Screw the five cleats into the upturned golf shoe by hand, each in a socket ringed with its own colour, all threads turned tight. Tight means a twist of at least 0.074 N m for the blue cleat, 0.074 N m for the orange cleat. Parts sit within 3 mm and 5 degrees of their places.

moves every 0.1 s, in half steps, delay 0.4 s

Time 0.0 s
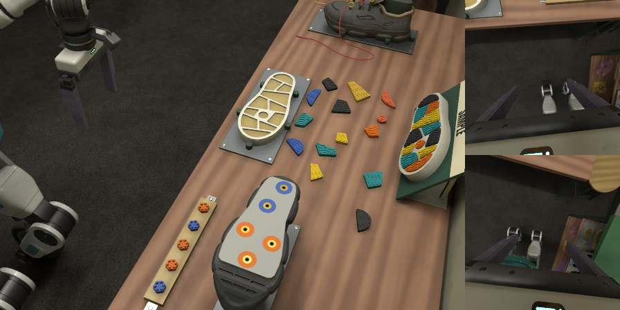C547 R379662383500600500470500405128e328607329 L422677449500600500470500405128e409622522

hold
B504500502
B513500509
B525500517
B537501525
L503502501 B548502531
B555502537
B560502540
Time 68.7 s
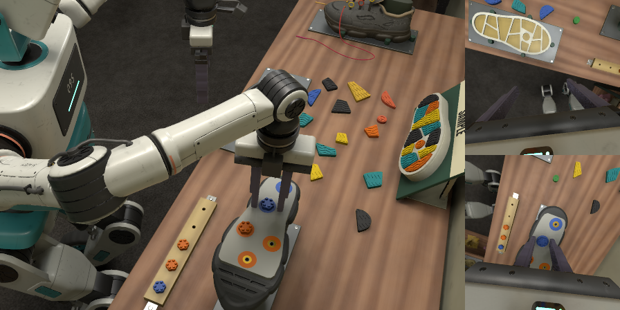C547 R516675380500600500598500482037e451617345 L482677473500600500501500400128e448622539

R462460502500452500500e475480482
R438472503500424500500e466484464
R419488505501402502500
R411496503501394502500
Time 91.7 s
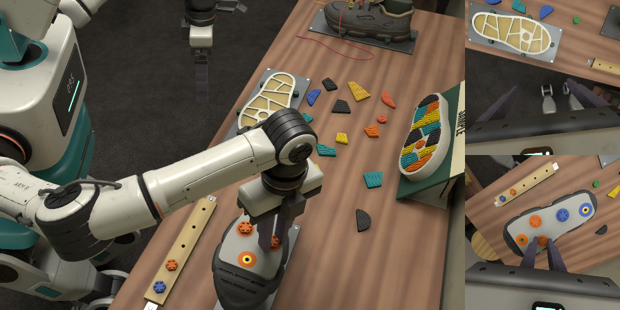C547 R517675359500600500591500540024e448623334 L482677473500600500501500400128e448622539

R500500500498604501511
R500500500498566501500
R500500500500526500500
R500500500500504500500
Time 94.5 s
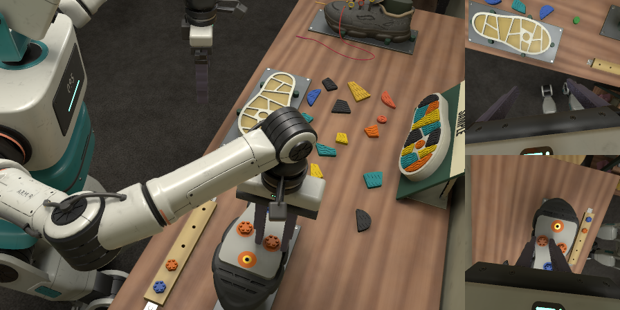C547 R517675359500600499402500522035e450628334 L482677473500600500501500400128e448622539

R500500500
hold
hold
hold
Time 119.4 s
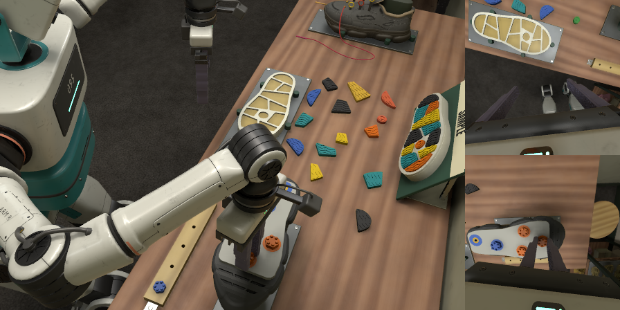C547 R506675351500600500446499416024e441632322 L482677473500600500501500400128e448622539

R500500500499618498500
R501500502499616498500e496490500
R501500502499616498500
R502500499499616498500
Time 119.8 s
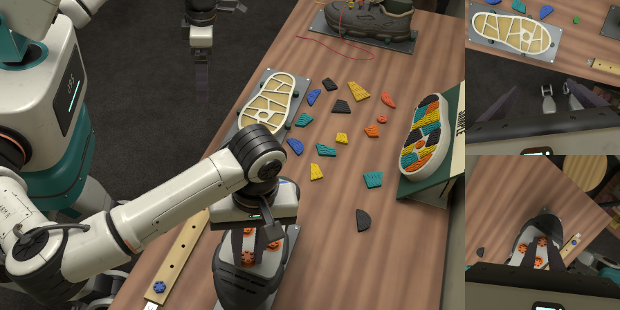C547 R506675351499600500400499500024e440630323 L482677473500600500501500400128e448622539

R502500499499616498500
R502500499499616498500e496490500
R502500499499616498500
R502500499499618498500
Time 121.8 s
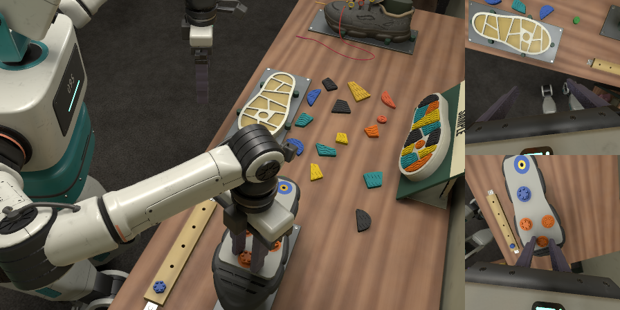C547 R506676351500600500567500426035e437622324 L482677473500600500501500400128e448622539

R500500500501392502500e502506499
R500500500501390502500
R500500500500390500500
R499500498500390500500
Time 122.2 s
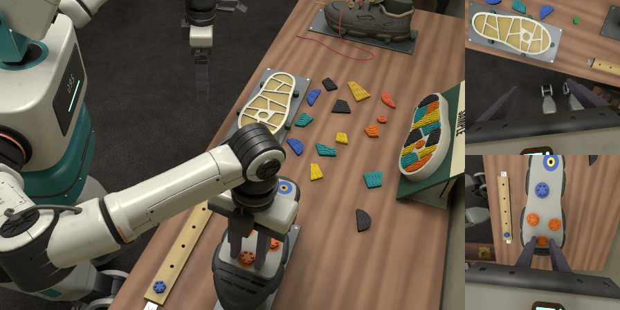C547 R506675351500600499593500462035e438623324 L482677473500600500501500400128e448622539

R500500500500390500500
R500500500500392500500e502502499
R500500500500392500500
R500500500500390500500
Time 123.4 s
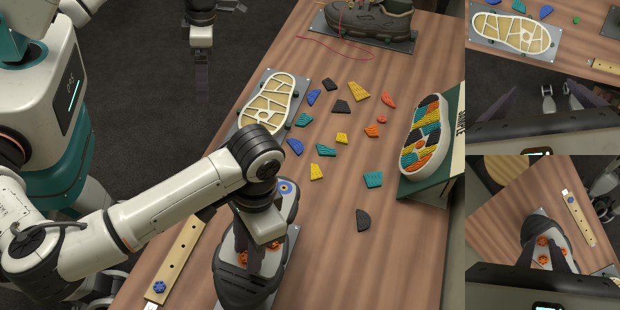C547 R506676351500600500447500585035e440629322 L482677473500600500501500400128e448622539

R500500500500398500481e500500500
R500500500500438500500
R500500500500478500500
hold
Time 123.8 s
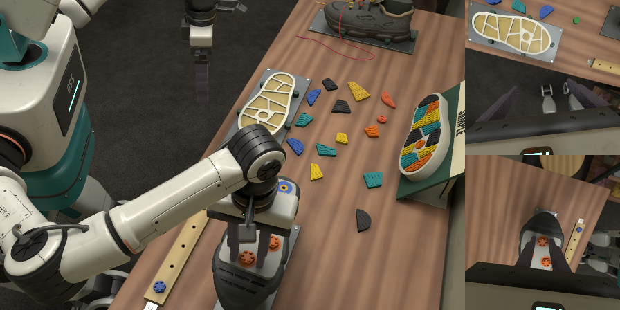C547 R506676351499600499402500518035e440630322 L482677473500600500501500400128e448622539

hold
hold
hold
R500500500500500500490
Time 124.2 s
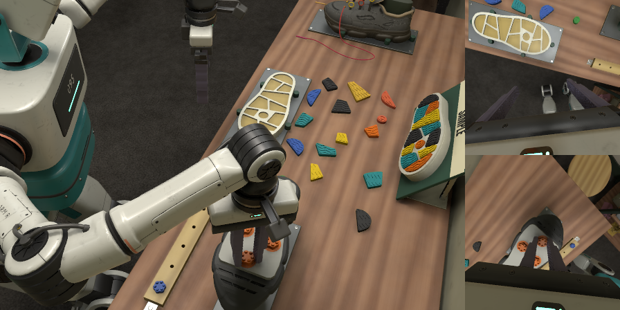C547 R506675351500600499402500479024e440630322 L482677473500600500501500400128e448622539

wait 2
R500500500500550500500
R500500500500600500500
R500500500500616500500
R500500500499616498500
R502500499499616498500e496488500
R502500499500616500500
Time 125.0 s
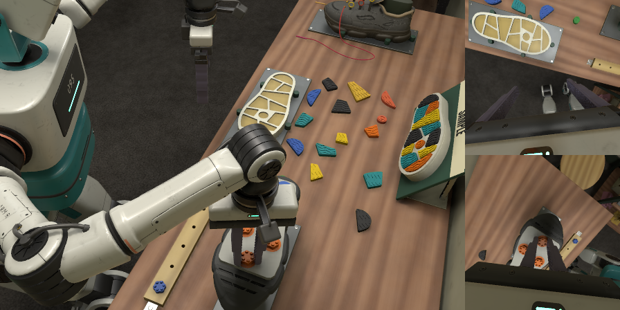C547 R506676351500600499400500505024e440630322 L482677473500600500501500400128e448622539

R502500499499618498500
R502500499499618498500
R502500499499616498500
R502500499499616498500e497488502
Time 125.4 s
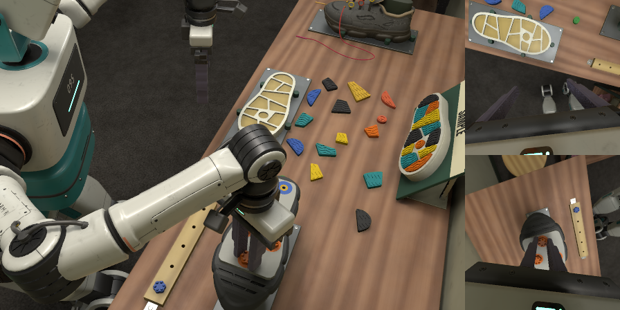C547 R506676351499600500441500581024e440629323 L482677473500600500501500400128e448622539

R502500499499616498500
R502500499497616499500
R502500499497618499500
R502500499499614498500e494488501
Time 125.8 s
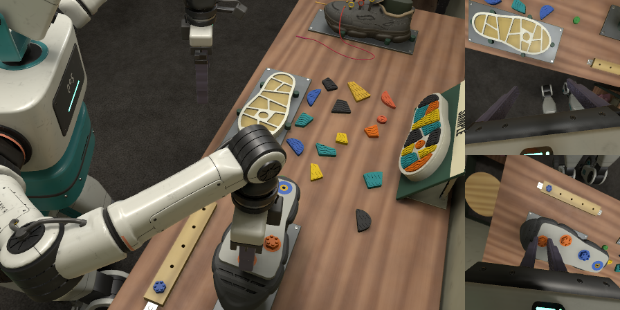C547 R506676351500600500526500597024e439628323 L482677473500600500501500400128e448622539

R502500499499596498500
R500500500498576501500
R501500502500562500500
R501500502502552499500
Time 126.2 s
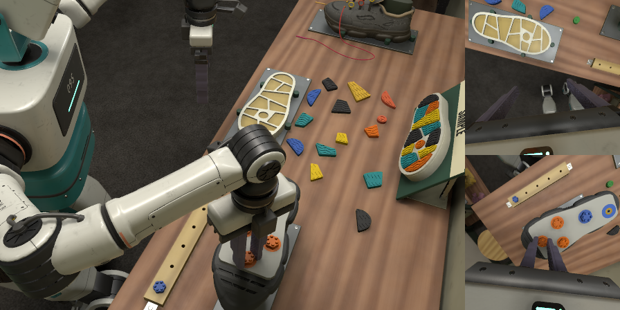C547 R506676351500600500591500541024e439626323 L482677473500600500501500400128e448622539

R500500500500542500500
R502500499500532500500
R502500499500518500500
hold
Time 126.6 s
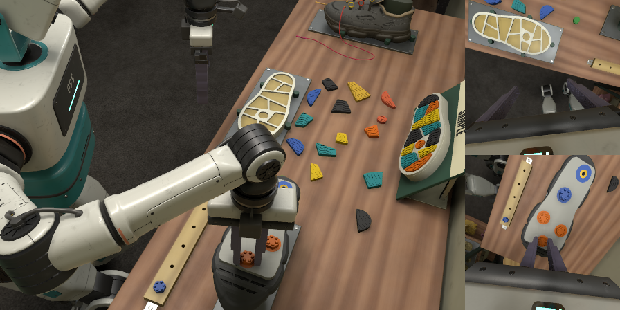C547 R506676351500600499599500488024e438624323 L482677473500600500501500400128e448622539

hold
R502500499500528500500
R502500499500554500500
R501500497499556498500
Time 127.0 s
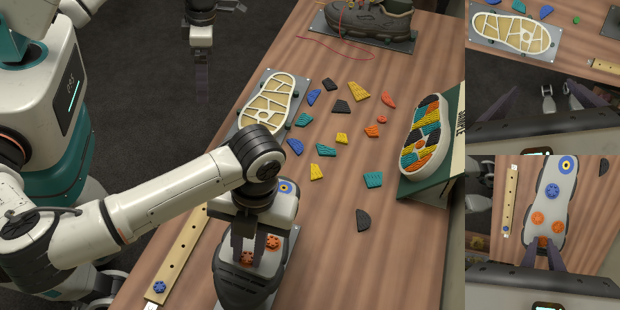C547 R506676351500600500595500470023e438624324 L482677473500600500501500400128e448622539

R500500500499550498500e494490501
R502500499500542500500
R503500501500532500500
R502500499500518500500
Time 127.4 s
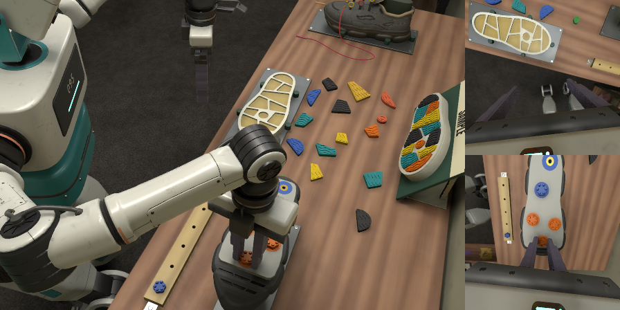C547 R506676351499600500585500447024e438623324 L482677473500600500501500400128e448622539

hold
hold
R500500500499500498514
hold
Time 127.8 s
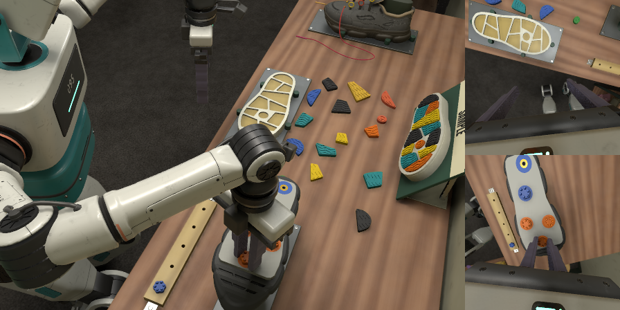C547 R506676351500600500568500426023e437622324 L482677473500600500501500400128e448622539

R500500500500500500500
hold
R500500500
hold
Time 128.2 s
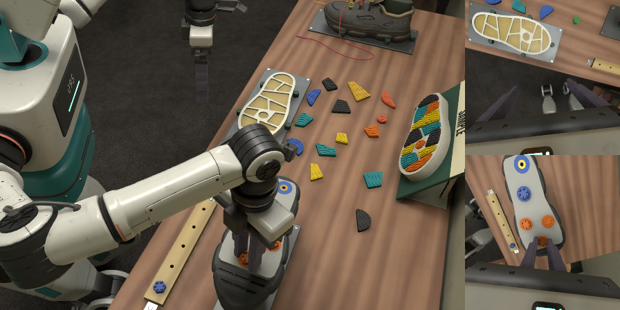C547 R506676351500600499567500426023e437622324 L482677473500600500501500400128e448622539

R500498500
R500492500
R498482501500496500500
R492470502500478500500
R480462503500454500500
R461468505500428500500
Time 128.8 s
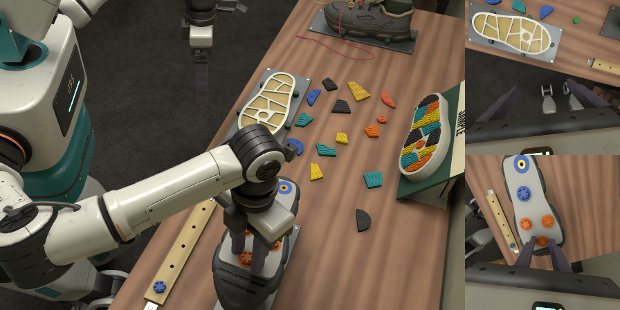C547 R506675351500600499567500426037e437622324 L482677473500600500501500400128e448622539

R442478509500408500500
R432488511501398502500
R426496510499396503500e460512466
R425502511499396503500e461514467
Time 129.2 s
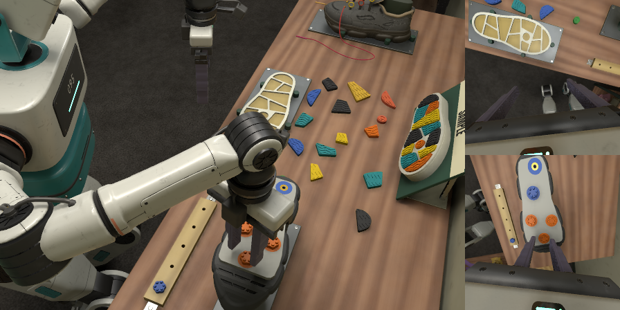C547 R505671351500600499575500434037e436620324 L482677473500600500501500400128e448622539

R424506514501396502500e464522468
R427516512501396502500e467530469
R433528509501396502500e469532472
R441544508499396503500e470534474
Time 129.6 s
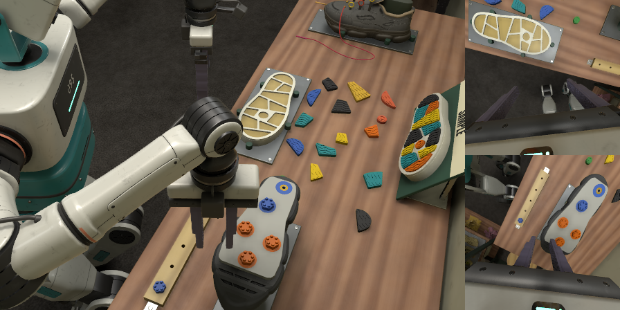C547 R490666353500600499600500509037e428623317 L482677473500600500501500400128e448622539

R451556509501396502500
R464564506501398502500
R474570504499398503500
R483574503499396503500
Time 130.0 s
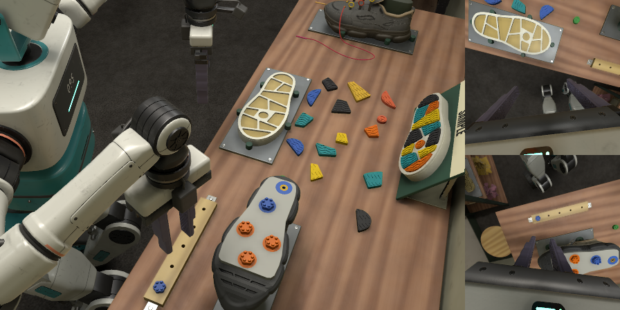C547 R474670356501600499563500578037e420629310 L482677473500600500501500400128e448622539

R489574502501396502500
R496572500501396502500e484522489
R499568498500400500500
R500560500500418500500
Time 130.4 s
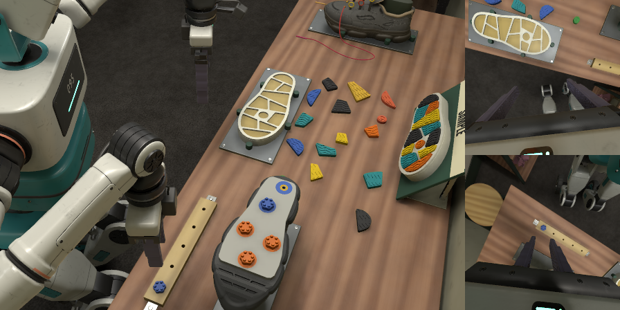C547 R465684358500600499489501599037e416638306 L482677473500600500501500400128e448622539

R500550500501440502500
R500534500500468500500
R500522500
R500512500502500499500
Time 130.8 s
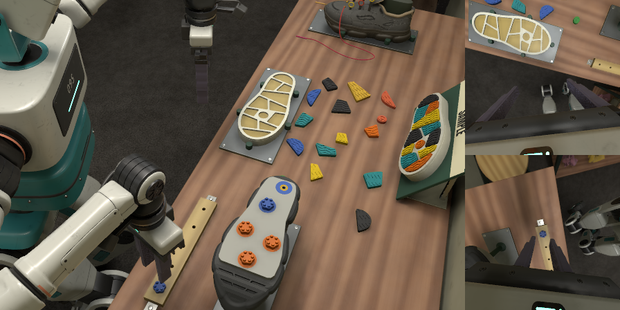C547 R464700358500600499422501562037e413643304 L482677473500600500501500400128e448622539

hold
hold
hold
R498510501
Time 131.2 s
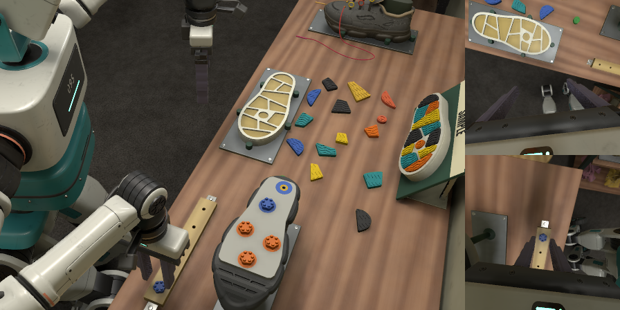C547 R464708358500600499407500538037e413646303 L482677473500600500501500400128e448622539

R498522501
R500528500
R501528502
R499522503
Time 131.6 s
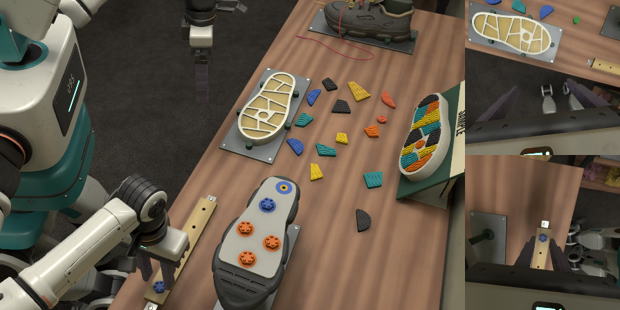C547 R464709358500600500407500538037e412646303 L482677473500600500501500400128e448622539

R500516500
hold
R500502500
R500500500500500500478
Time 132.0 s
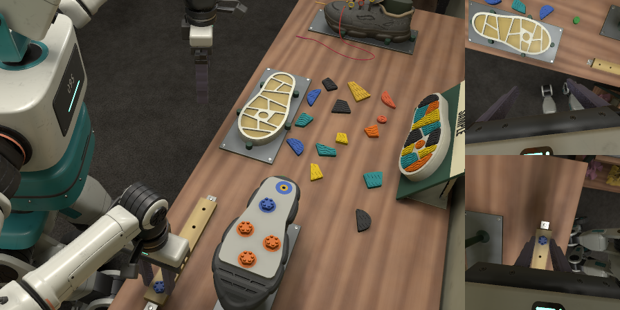C547 R463715358500600500407500538037e412648303 L482677473500600500501500400128e448622539

hold
hold
hold
hold
hold
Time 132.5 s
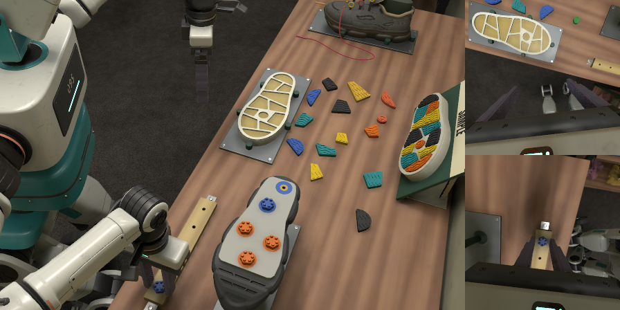C547 R463717358500600500407500538037e412648303 L482677473500600500501500400128e448622539

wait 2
R500478500
R500450500502498499500
R500416500502482499500
R501390502500464500500e510464508
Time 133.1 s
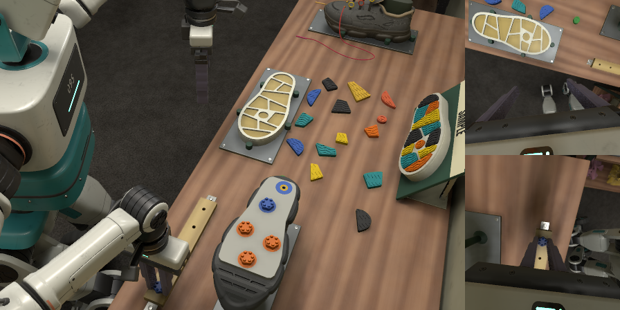C547 R463717358500600500407500538024e412648303 L482677473500600500501500400128e448622539

R508376505498444501500
R515374509498426501500
R536382520498420501500
R562396532498418501500
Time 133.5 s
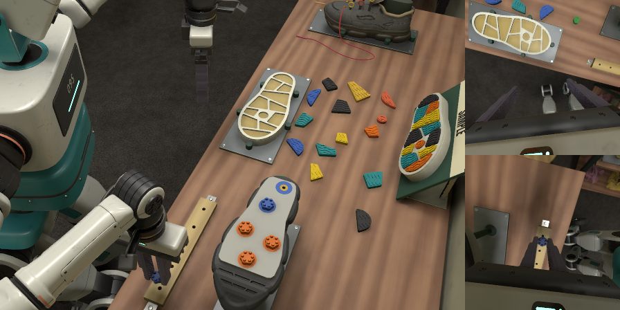C547 R463703358501600501404501529024e411646303 L482677473500600500501500400128e448622539

R586422548498418501500e583440562
R604450558500418500500e581440575
R613476562499418498500e581454582
R619492563501418497500e582476588
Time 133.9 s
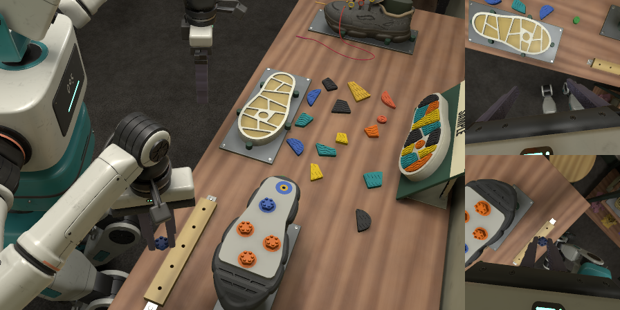C547 R469676361501600500403501475024e419636307 L482677473500600500501500400128e448622539

R621502564501418497500e583490597
R620504565500420496500
R611508559500424496500
R601512553498428497500
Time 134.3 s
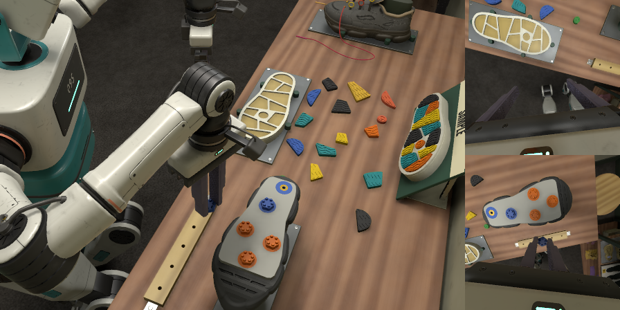C547 R492666373499600500436500423024e437623323 L482677473500600500501500400128e448622539

R576522540498438497500
R548534525500450496500
R524530509501470497500
R508514502500488500500
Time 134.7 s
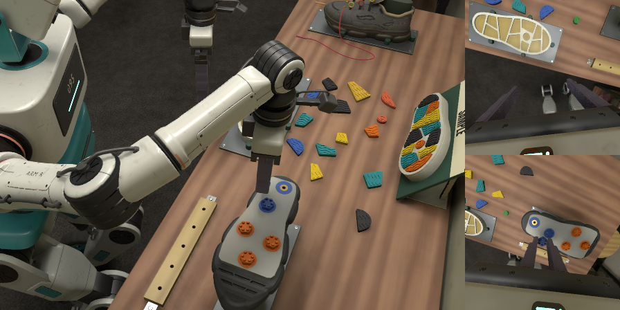C547 R516666386499600501490501400024e455622346 L482677473500600500501500400128e448622539

hold
hold
R500502500
R500504500
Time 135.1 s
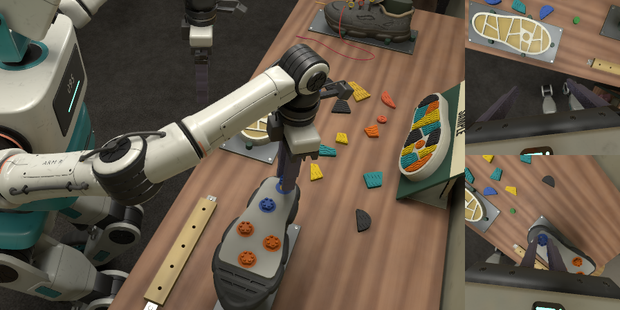C547 R525671391500600500521500402024e461626359 L482677473500600500501500400128e448622539

R500508500
R500512500
R500512500
R502510499499500498500
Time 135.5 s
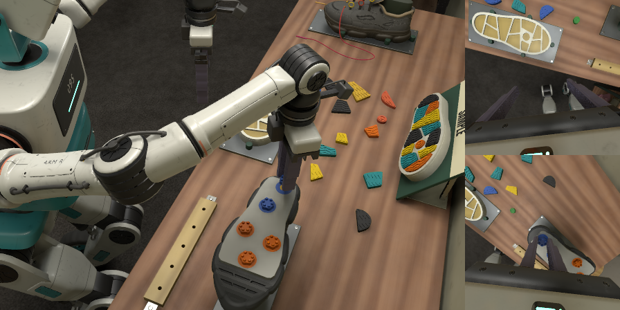C547 R525671391500600500522500402024e461626359 L482677473500600500501500400128e448622539

R502510499
R502512499
R502500499
hold
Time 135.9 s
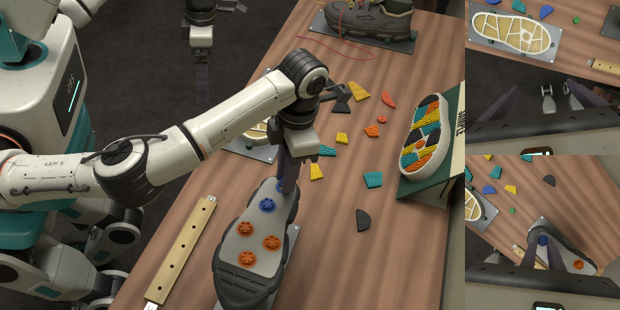C547 R525674391500600500522500402024e461627358 L482677473500600500501500400128e448622539

hold
hold
hold
hold
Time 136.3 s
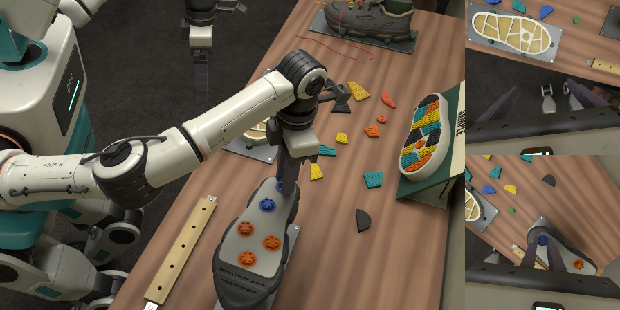C547 R525674391500600500522500402024e461627358 L482677473500600500501500400128e448622539

R500504500500524500500
R500506500500548500500
R502506499500562500500
R502506499500570500500
R502506499500574500500
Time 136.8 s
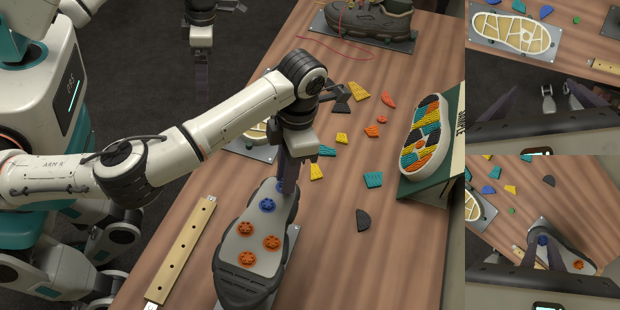C547 R525674391501600500522500402024e461627358 L482677473500600500501500400128e448622539

R502506499502568499500
R503502501502542499500
R503502501500516500500
hold
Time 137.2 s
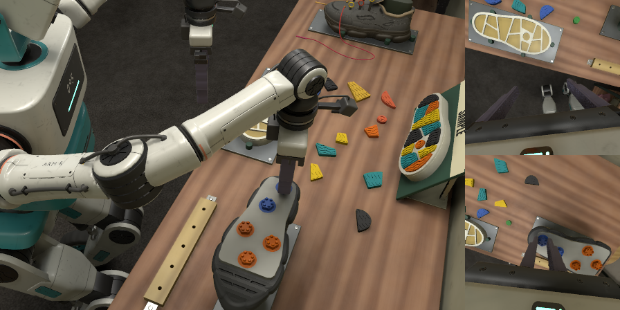C547 R525674391500600499478500402024e461627358 L482677473500600500501500400128e448622539

hold
R503504501500518500500
R502506499500542500500
R502506499500574500500
